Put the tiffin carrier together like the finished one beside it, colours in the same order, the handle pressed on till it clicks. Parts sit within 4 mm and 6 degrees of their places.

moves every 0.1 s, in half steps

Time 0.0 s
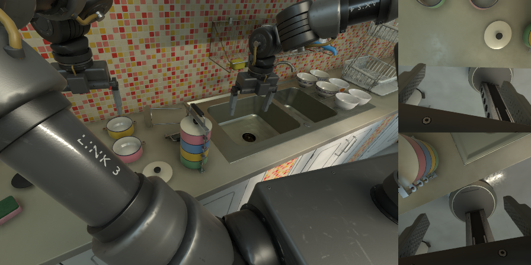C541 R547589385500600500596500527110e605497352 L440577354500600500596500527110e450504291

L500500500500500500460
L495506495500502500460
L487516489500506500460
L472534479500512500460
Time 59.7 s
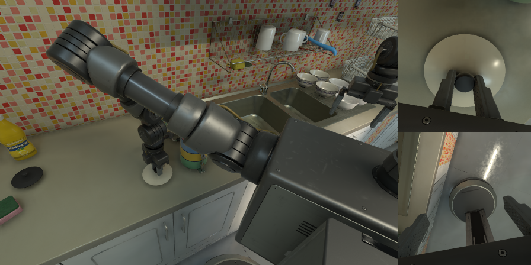C541 R633589383500600500586500449110e649497318 L469662376500600500567500426026e443539358

L502480499
L499462502
L486454508
L470456520
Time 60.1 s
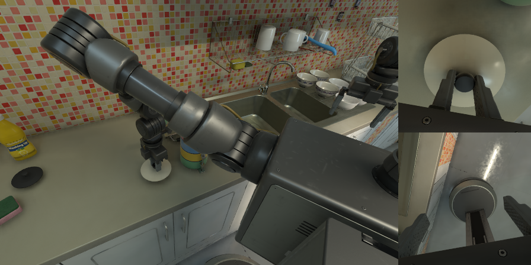C541 R633589382500600500586500449110e649497318 L468655378500600500567500426026e444534355

L449452541
L428446556
L419440567
L416438574
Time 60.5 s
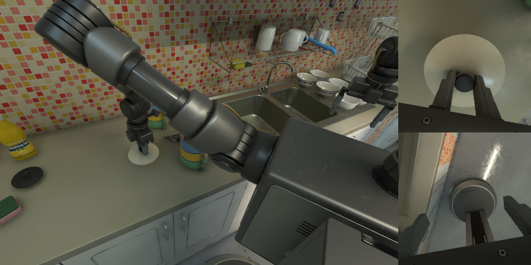C541 R633589383500600500586500449110e649497318 L453644389500600500567499426026e448526351

L417436578
L422436579
L427434582
L432432587
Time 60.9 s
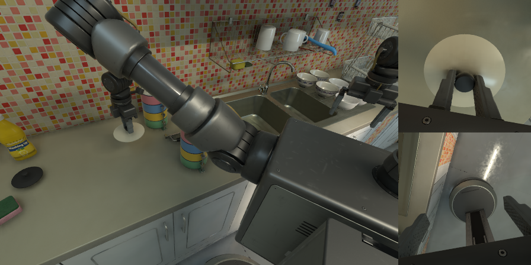C541 R633589382500600500586500449110e649497318 L437630406500600500567499426026e451523355

L439430591
L448430591
L459428594
L470426597
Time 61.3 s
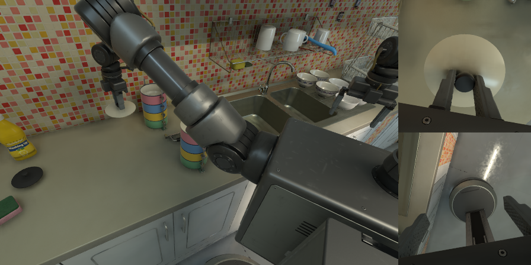C541 R633589382500600500586500449110e649497318 L427616425501600499567499426026e457523369

L488424601
L508426601
L535432598
L558438592
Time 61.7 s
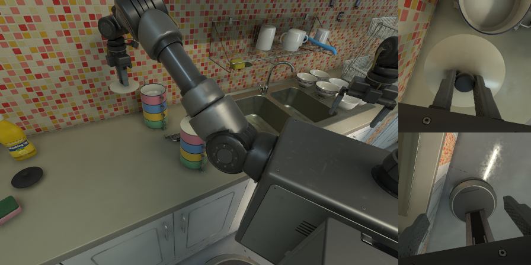C541 R633589383500600500586500449110e649497318 L430601446500600499567499426026e469524388

L583454579
L598472565
L597496546
L585514533
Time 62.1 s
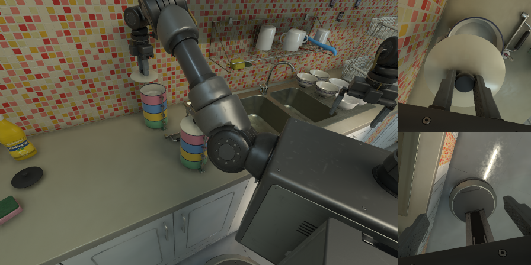C541 R633589383500600500586500449110e649497318 L449597459500600500567500426026e481522396

L554530517
L526534505
L508524500
L502508499
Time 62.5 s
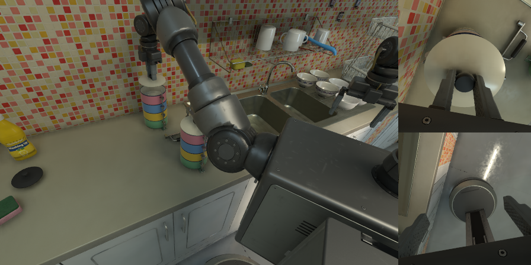C541 R633589383500600500586500449110e649497318 L454603460500600500567500426026e481523397

hold
hold
hold
hold
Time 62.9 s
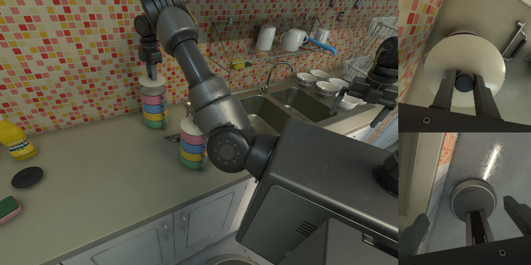C541 R633589383500600500586500449110e649497318 L455603460500600500567500426026e481523397

L498500499
hold
hold
hold
L501518498
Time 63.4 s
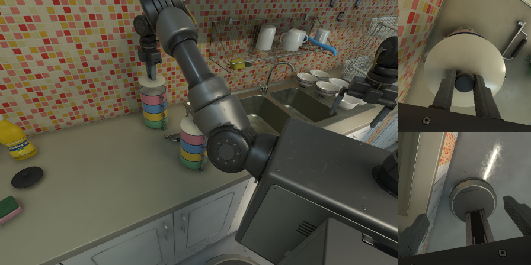C541 R633589383500600500586500449110e649497318 L454603460500600500567500426026e481523397

L501538498
L499544498
L500538500501500498500
L500530500
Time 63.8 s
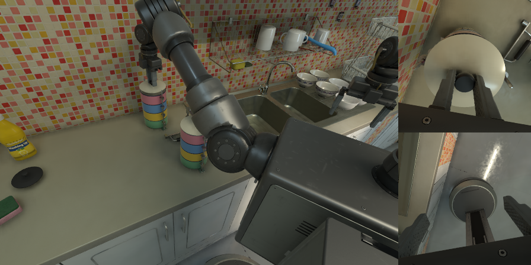C541 R633589383500600500586500449110e649497318 L454611460501600500567500426026e477527397

L500522500
L501510498
hold
hold
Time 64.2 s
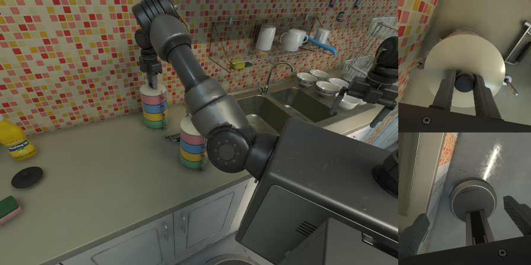C541 R633589383500600500586500449110e649497318 L454614460501600500567500426026e476528397

hold
L500500500500500500517
hold
hold
hold
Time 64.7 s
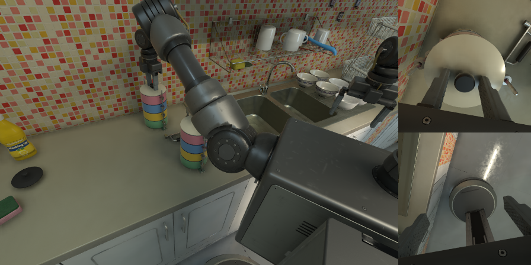C541 R633589383500600500586500449110e649497318 L454614460501600500567500426043e476528397

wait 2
L500496500
L500478500
L501458498
L507452496
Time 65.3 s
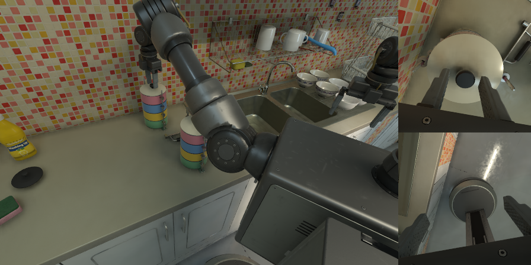C541 R633589383500600500586500449110e649497318 L454610460501600500567500426043e477526397

L516464490500500500488
L531484483499502502500
L547504473495506503500e510472483
L568524461493508504500e509472481
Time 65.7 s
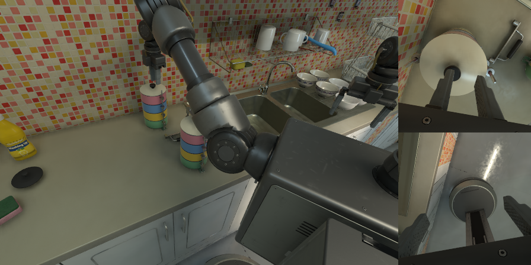C541 R633589382500600500586500449110e649497318 L460606457500600499566500425031e479521394

L586538450491510505500
L595552446489514505500
L595566444489516505500
L586580444489516505500
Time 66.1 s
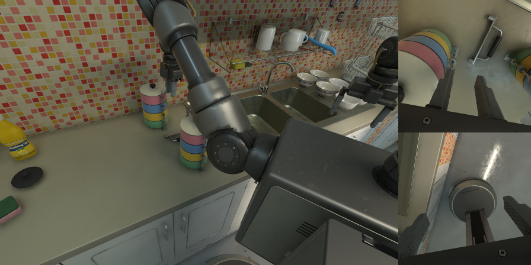C541 R633589382500600500586500449110e649497318 L479617446495600492559497419031e480518392

L577590446487514506500
L562598452487514506500
L550606456486514504500
L532602465488512503500
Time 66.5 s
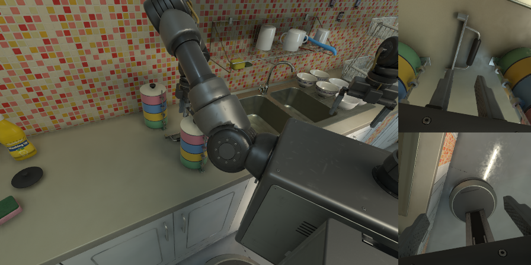C541 R633589382500600500586500449110e649497318 L492637436490598484550491414031e484526401

L516590473492510502500e518550543
L504570482496506501500e510540530
L499546488498504499500e503528518
L496522493
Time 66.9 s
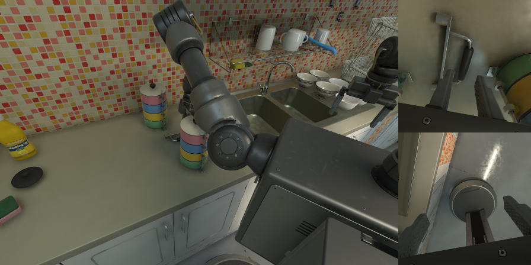C541 R633589383500600500586500449110e649497318 L494652432488597480546488412031e486535408

hold
hold
hold
hold
hold
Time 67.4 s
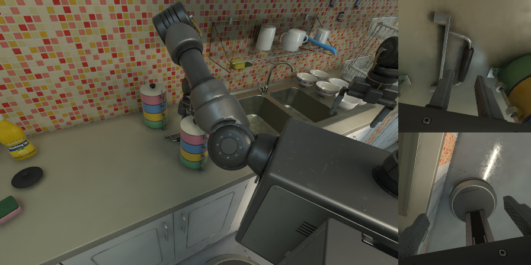C541 R633589383500600500586500449110e649497318 L494653431488597480545488412031e486535408

L499518496
L498538492
L495548491
L494546493
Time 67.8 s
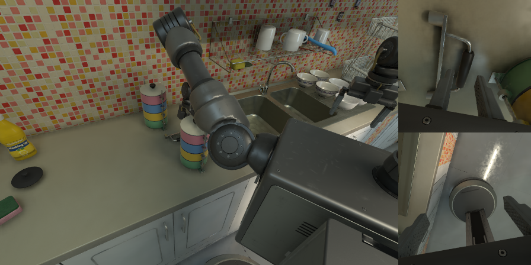C541 R633589382500600500586500449110e649497318 L493659430488597480546488412031e485540410

L496538493
L496526493
L499512496
L499504498
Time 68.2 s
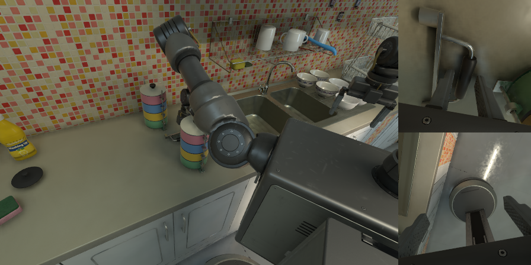C541 R633589383500600500586500449110e649497318 L492665429488597480546488412031e485544412

hold
L500500500500500500468
hold
hold
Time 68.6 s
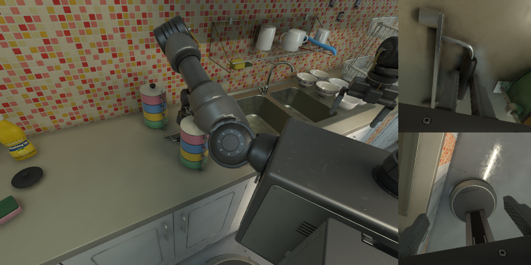C541 R633589383500600500586500449110e649497318 L493665429488597480546488412017e485544412

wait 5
L502498499
hold
hold
hold
L500476500
L501456502
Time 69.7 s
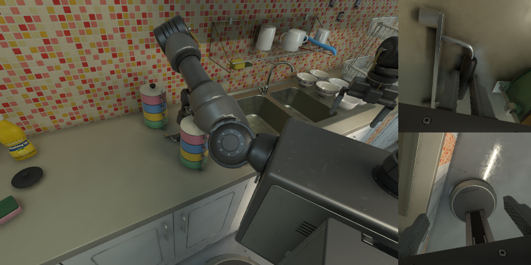C541 R633589383500600500586500449110e649497318 L493664429488597480546488412017e485543411

L505446505503496497500
L510448506505492495500
L515438517509484487500
L520426530514476482500
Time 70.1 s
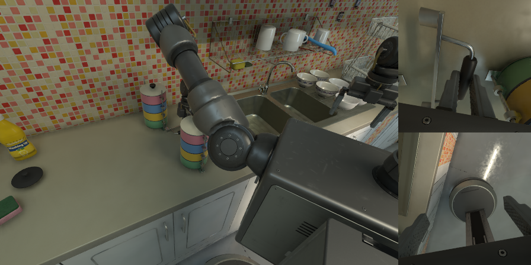C541 R633589382500600500586500449110e649497318 L494652431493598484550489414017e480536405

L528408544517466473500e441466435
L530398550518462468500e436474430
L527394555519460464500e431488429
L521398556518458460500e430506434
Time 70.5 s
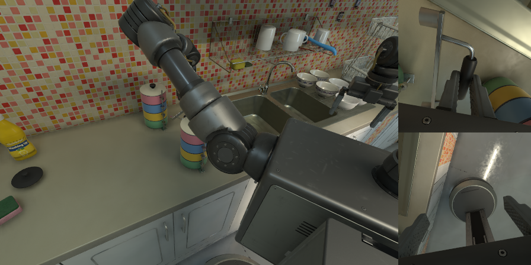C541 R633589382500600500586500449110e649497318 L500632441518598498568487428017e467530391

L512406553514458459500
L505410550511460456500
L496416547508462454500
L489420544508462452500
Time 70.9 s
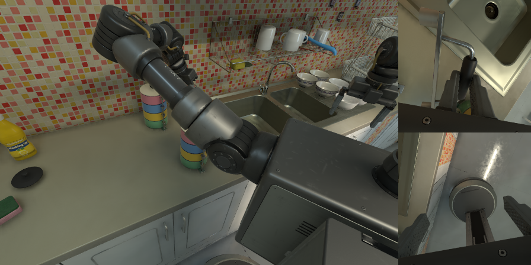C541 R633589383500600500586500449110e649497318 L501613452545588516580469448017e453537379

L479426539506462453500
L472430534504466451500
L465436530501468448500
L457440526498470447500
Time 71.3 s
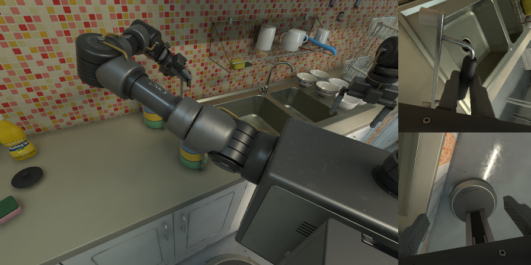C541 R633589382500600500586500449110e649497318 L495599459567567532575442467017e443550370

L448448522496472447500
L440452516496474447500
L432460510496478445500
L425466506495480443500
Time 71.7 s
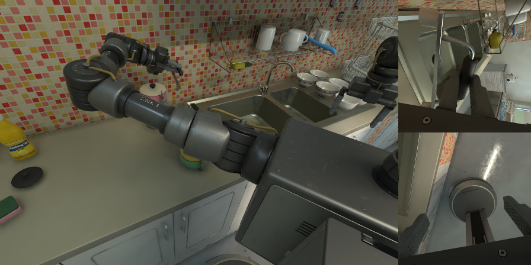C541 R633589383500600500586500449110e649497318 L483589463581540544551416482017e437562363

L418478503493484444500
L415486498493486444500
L417498493494490446500
L425506491493494452500
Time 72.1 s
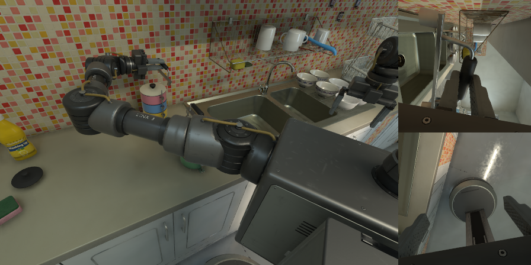C541 R633589383500600500586500449110e649497318 L466586462585508551516402490017e435579358

L442512491494496460500
L457516493496498470500
L476522496499500482500
L487526497500500492500
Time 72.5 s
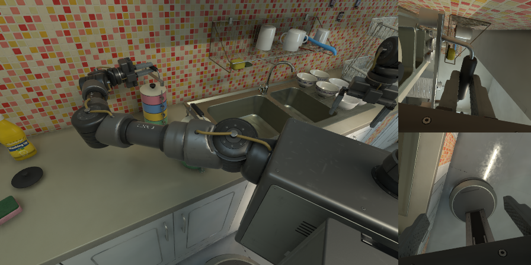C541 R633589383500600500586500449110e649497318 L456590461585490553493401493017e436590359

L495518497
hold
hold
hold
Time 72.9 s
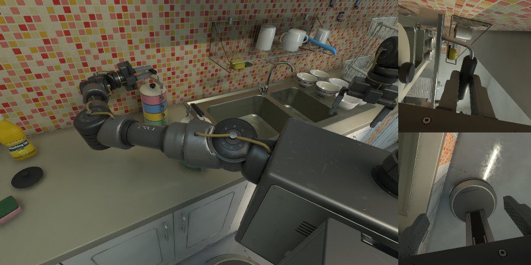C541 R633589383500600500586500449110e649497318 L455592461584490553492401493017e436592360

hold
L500502500
L502504499
L502504499e503504510
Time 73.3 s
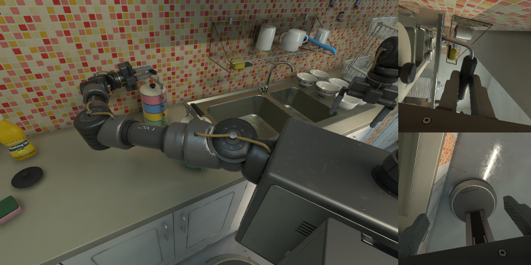C541 R633589383500600500586500449110e649497318 L455593461584490553492401493017e436592360

L502506499
L502506499
L502512499
L502510499
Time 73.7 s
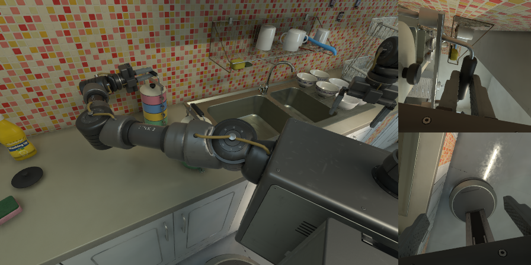C541 R633589383500600500586500449110e649497318 L455595461584490553492401493017e437593361

L500510500
L500512500
L500512500
L501510498
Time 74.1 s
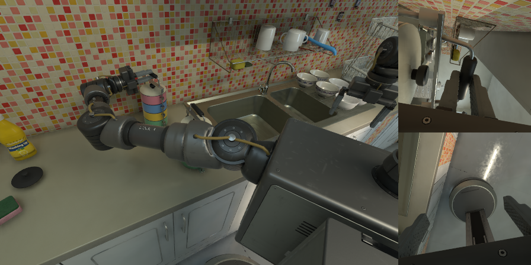C541 R633589383500600500586500449110e649497318 L455598461584490553492401493017e437594361

L501510498
L502510499
L500510500
L500516500
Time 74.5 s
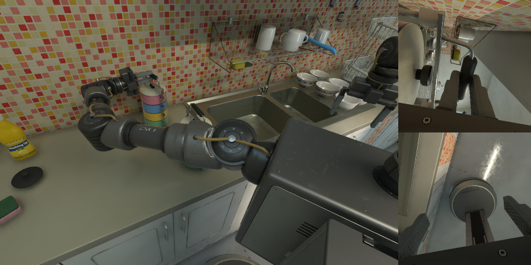C541 R633589382500600500586500449110e649497318 L456599460584489553492401492017e438595361

L500520500
hold
L500520500
hold
hold
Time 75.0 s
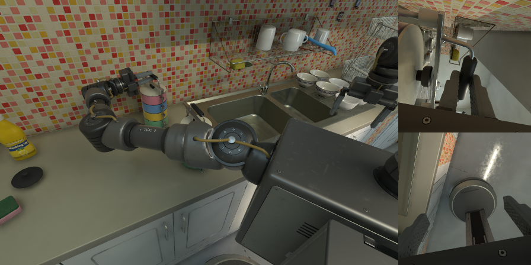C541 R633589382500600500586500449110e649497318 L455599461584487553491401491017e438596362

L500512500
L500504500
L500498500
L502492499
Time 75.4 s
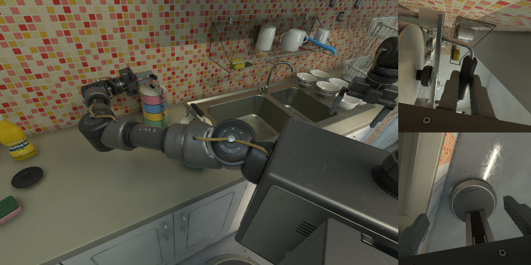C541 R633589383500600500586500449110e649497318 L455599461584489553492401492017e438595361

hold
hold
hold
L501496498
L501498498500500500519
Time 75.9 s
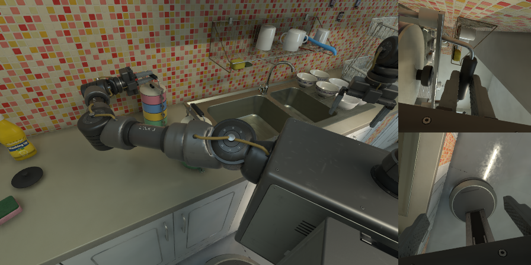C541 R633589383500600500586500449110e649497318 L455599461584490553492401493017e437594361

hold
hold
hold
L497504497
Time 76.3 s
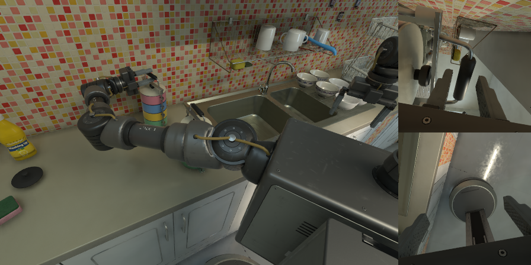C541 R633589382500600500586500449110e649497318 L456598461584490553492401493036e437594361

L481502484
L465500468
L455494448499502502500
L453490434499504502540
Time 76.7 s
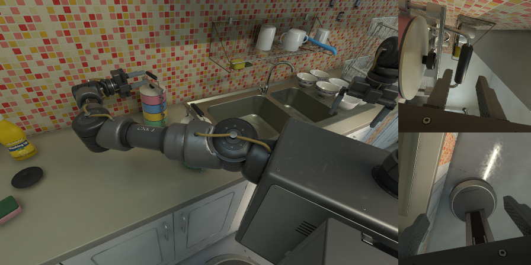C541 R633589383500600500586500449110e649497318 L449598455585491552493400493036e436592358

L461484430497506503540
L469482432497504503540
L482484447499504502540
L490488461500504500540
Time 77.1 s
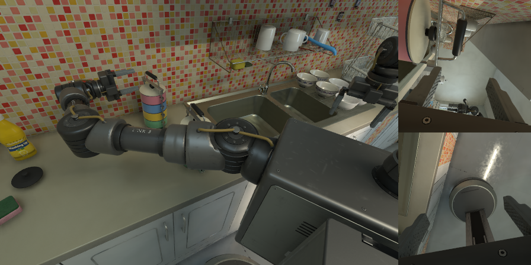C541 R633589382500600500586500449110e649497318 L442595440586493550495400496074e433587348

L497494482500502500540
L498498494500500500529
L500500500
hold
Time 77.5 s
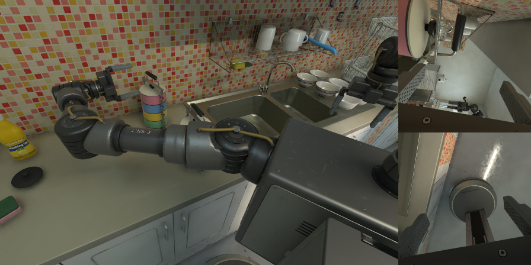C541 R633589383500600500586500449110e649497318 L442594439587493550495400496110e433586347

hold
hold
hold
hold
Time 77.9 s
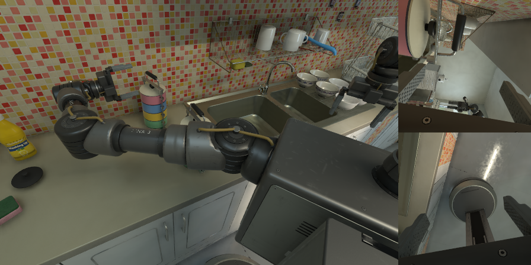C541 R633589383500600500586500449110e649497318 L442594439587493550495400496110e433586347

hold
hold
hold
hold
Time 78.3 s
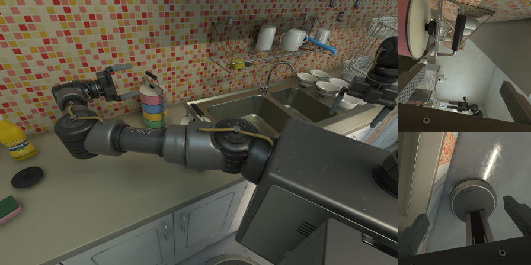C541 R633589383500600500586500449110e649497318 L442594439587493550495400496110e433587347

done
